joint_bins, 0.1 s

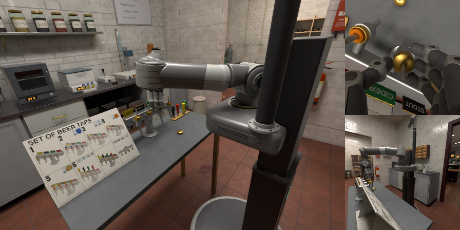R joints -60 82 -93 107 47 110 153, 582 49 1018, 1 -1 -100, -57 82 -1, 34, tips 0 -28 176, 30 20 177, 0 30 178, -30 21 177. Torso joints 847. Base. Camera -190 668 1392, 66 -62 -42, -70 -71 -6

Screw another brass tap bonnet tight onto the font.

128 126 129 128 128 125 121 55 128 126 129 128 129 128 128 131 129 128 128 128 128 128 128 128
